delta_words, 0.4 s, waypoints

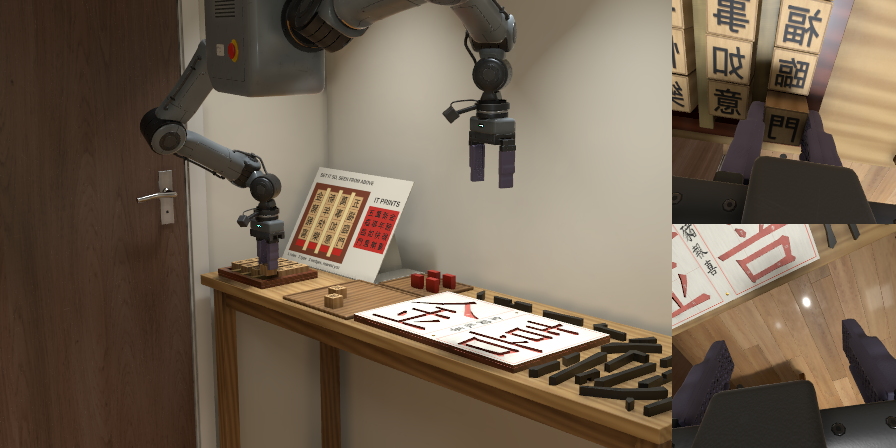R 306 310 2054, 0 100 0, 41 0 -91, 94. L -194 635 2729, 0 100 0, 62 0 -79, 33. Base. Camera 692, 0 19 98, 100 2 0

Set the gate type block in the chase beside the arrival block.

L right 2 down 14 away 1 ccw 1 close 33 B500500500
